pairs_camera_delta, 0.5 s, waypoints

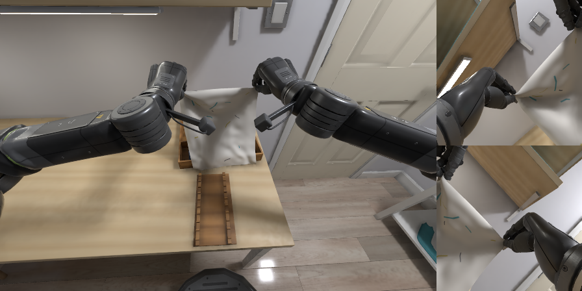R 115 -176 444, -11 -14 98, -35 -92 -17, 0, tips 15 40 125, 21 53 126, 4 49 127, -12 47 122, -28 49 110. L -106 -158 428, -11 -14 98, -20 97 11, 0, tips 14 -38 125, 23 -50 126, 3 -50 126, -12 -47 122, -28 -49 109. Base. Head -3 36. Camera 497, 1 -69 -72

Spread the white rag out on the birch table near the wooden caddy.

R: position x=-5 y=-25 z=+34 rotation rx=-0.4 ry=+0.0 rz=+0.0 thumb thumb_x=+1 thumb_y=+14 thumb_z=-4 index index_x=-1 index_y=-8 index_z=-3 middle middle_x=+0 middle_y=-5 middle_z=-3 ring ring_x=+0 ring_y=+1 ring_z=-1 little little_x=+0 little_y=+0 little_z=+0 | L: position x=-6 y=-25 z=+30 rotation rx=+0.1 ry=+0.0 rz=+0.0 thumb thumb_x=+2 thumb_y=-14 thumb_z=-5 index index_x=-2 index_y=+9 index_z=-3 middle middle_x=+0 middle_y=+2 middle_z=-1 ring ring_x=+0 ring_y=+0 ring_z=+0 little little_x=+0 little_y=+0 little_z=+0 | base forward=+0 left=+0 turn_left=+0.0 | head pan=+0.0 tilt=+0.1
